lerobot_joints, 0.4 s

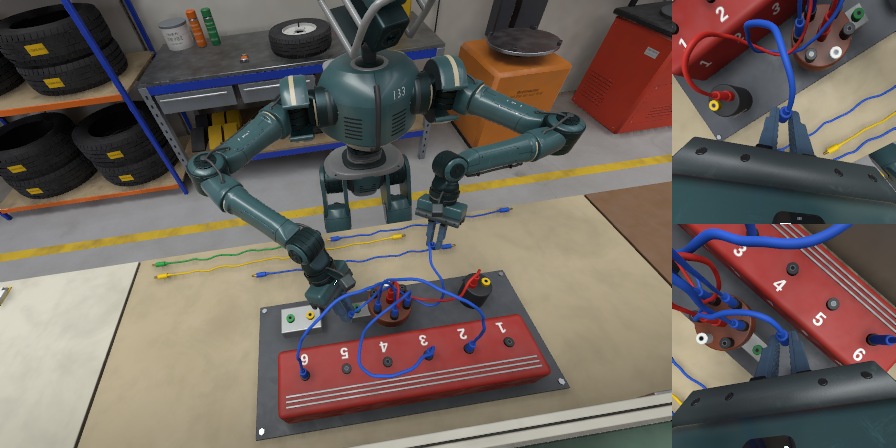R joints 91 44 -100 92 -93 53 -6, 574 -159 157, 35 31 -88, 80 -60 11, 14. L joints 86 41 -89 123 -113 80 38, 427 96 175, 34 -12 -93, -69 -70 -16, 14. Torso joints 414. Base. Camera 870 -172 832, -65 2 -76, 13 99 -8
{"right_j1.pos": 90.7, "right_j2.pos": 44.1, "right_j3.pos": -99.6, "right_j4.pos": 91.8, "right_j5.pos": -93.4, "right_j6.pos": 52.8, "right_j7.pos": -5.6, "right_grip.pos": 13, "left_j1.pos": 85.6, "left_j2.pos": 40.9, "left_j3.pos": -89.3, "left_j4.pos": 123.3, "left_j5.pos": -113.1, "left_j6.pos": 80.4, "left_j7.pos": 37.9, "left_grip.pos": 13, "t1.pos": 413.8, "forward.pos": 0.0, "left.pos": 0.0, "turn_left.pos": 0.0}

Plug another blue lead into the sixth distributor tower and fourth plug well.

{"right_j1.pos": 88.8, "right_j2.pos": 38.2, "right_j3.pos": -95.2, "right_j4.pos": 80.3, "right_j5.pos": -88.1, "right_j6.pos": 46.1, "right_j7.pos": -8.1, "right_grip.pos": 0, "left_j1.pos": 81.1, "left_j2.pos": 27.7, "left_j3.pos": -87.4, "left_j4.pos": 119.3, "left_j5.pos": -128.7, "left_j6.pos": 76.9, "left_j7.pos": 56.8, "left_grip.pos": 0, "t1.pos": 414.0, "forward.pos": 0.0, "left.pos": 0.0, "turn_left.pos": 0.0}
